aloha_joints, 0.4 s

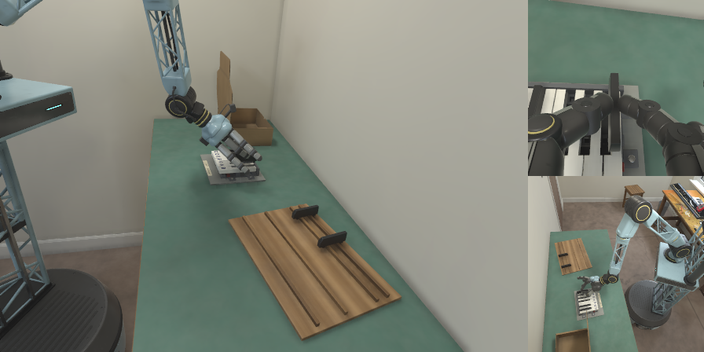R joints -22 48 18 123 25 -43 63, 665 407 97, 70 31 -64, 45 -89 6, 3, tips 0 -15 175, 30 98 175, 0 11 177, -30 95 177. Torso joints 580. Base. Camera 879 -593 555, -12 87 -47, 98 18 10
[-0.384, 0.830, 0.322, 2.143, 0.440, -0.758, 1.097, 0.02, 0.000, -0.015, 0.175, 0.030, 0.098, 0.175, 0.000, 0.011, 0.177, -0.030, 0.095, 0.177, 0.580, 0.000, 0.000, 0.000]

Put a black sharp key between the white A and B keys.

[-0.394, 0.851, 0.324, 2.139, 0.444, -0.777, 1.098, 0.00, 0.000, 0.001, 0.167, 0.030, 0.099, 0.175, 0.000, -0.016, 0.163, -0.030, 0.094, 0.177, 0.580, 0.000, 0.000, 0.001]
